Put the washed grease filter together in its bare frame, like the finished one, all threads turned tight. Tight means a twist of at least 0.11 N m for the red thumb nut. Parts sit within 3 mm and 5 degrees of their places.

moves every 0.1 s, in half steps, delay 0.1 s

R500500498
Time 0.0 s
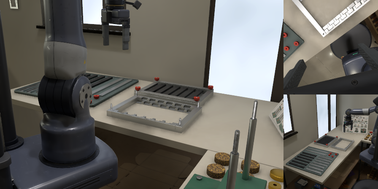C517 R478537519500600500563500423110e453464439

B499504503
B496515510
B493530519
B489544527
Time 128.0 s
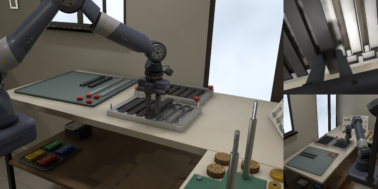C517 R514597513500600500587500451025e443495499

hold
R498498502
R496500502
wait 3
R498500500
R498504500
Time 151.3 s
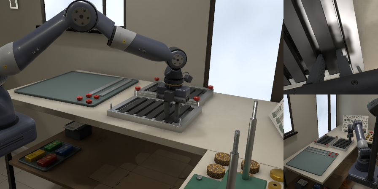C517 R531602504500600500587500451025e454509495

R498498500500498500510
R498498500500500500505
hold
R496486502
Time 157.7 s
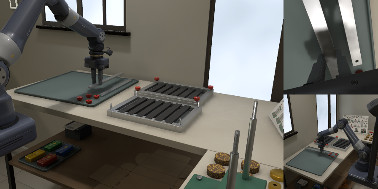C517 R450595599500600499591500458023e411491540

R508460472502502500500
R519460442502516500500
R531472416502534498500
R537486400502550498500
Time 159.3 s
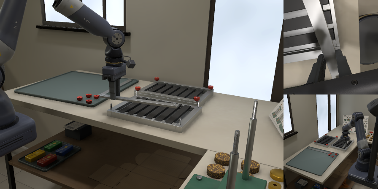C517 R479588522501600500454500411023e418475501

R516514454
R508510478500500498500
hold
hold
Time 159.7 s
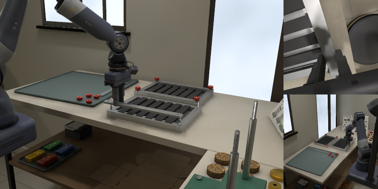C517 R481591516502600500451501413023e420476498

R498498500498500500500
hold
R500498500
hold
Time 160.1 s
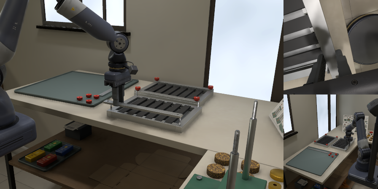C517 R481590516501600499451500413023e420476499

hold
hold
R500498502
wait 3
R500500500
R502500504
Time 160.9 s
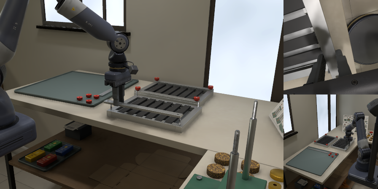C517 R481591516501600499451500413023e420476499

R504500508
R506502510
R506502510
R506500508
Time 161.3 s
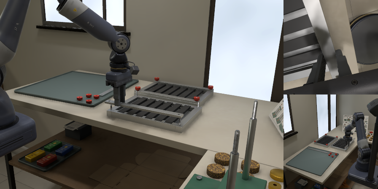C517 R483591518501600499451500413023e421477500

R506500508
R506502508
R504502508
R502504504
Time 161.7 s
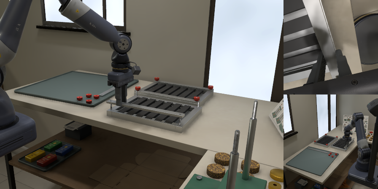C517 R484592520501600499451500413023e423478501

R500508500
R500510500
R500510500
R500506500
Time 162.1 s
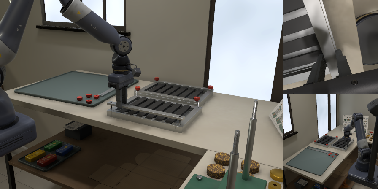C517 R484594520501600499451500413023e424479502

hold
hold
R500500500
R500504500
R498508500
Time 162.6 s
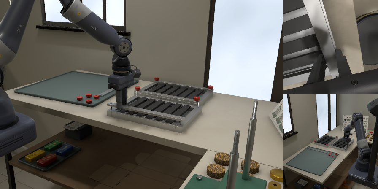C517 R484595520501600499451500413023e424479502

R498510500
R500510500500500500500
R500510500
R500508500
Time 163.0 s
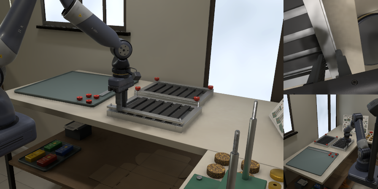C517 R484598520501600499451500413023e426480502

R500510500500500500500
R500508500
hold
hold
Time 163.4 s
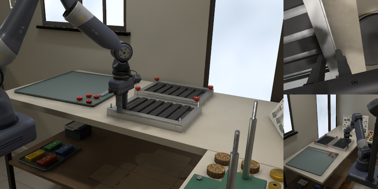C517 R484599520501600499451499413023e427481502

R498500500502500502510
R498500500502500502507
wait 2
R498496500
R498480502
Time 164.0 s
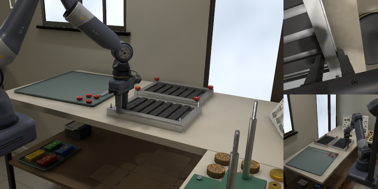C517 R484599520500600500451500413030e427481502

R496460510500498498500
R488448534500484498500
R477448560500466500504
R469466578500448502500
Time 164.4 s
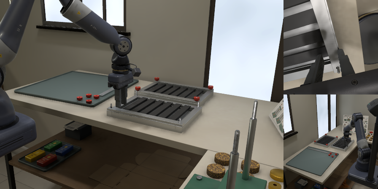C517 R481590528500600500462500407034e421477504

R467486584500438502500
R469496584500432500500
R469498580500430500500
R469500576500432502500
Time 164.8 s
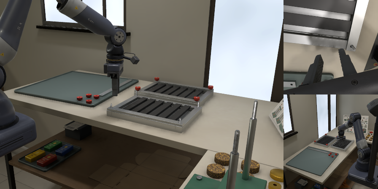C517 R475588543500600499505499400034e417478511

R471500574502432502500
R471500576502430500500
R471498578502430500500
R469498582502432500500
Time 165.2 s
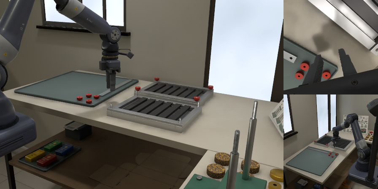C517 R469588560500600499554499416034e415480519

R469500584500434500500
R467502586500440500500
R469506582500450502500
R475512562502470502500
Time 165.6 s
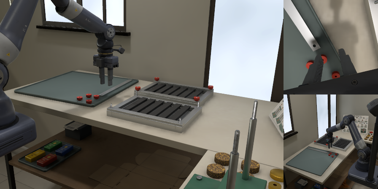C517 R461588580500600499588500453034e414484528

R484516542
R492512518
hold
hold
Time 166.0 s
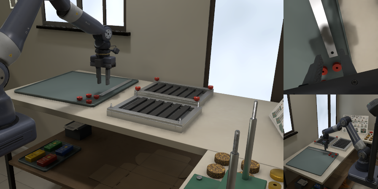C517 R459591586500600500590500457034e414486532

R500498498
hold
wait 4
R506508514
R514520528
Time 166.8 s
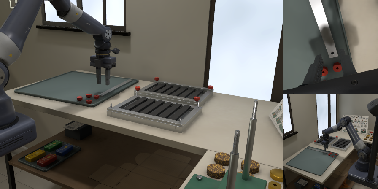C517 R459591587500600500590500457034e414487533

R516536532
R514544526500498498500
R508544516
R502538506500500500500
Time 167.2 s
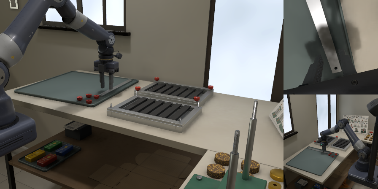C517 R462601594500600500591500458034e418494539

R500524498
R500510498
hold
hold
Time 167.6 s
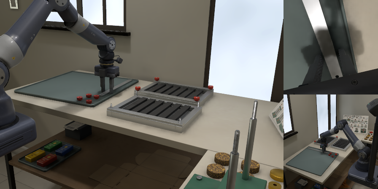C517 R462604594500600500590500457034e419496540

R498498498500500500465
hold
hold
hold
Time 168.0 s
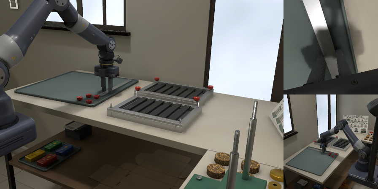C517 R462604594500600500590500457023e419496540

hold
hold
R502476496
R504454494500502500500
R518434486502518498500
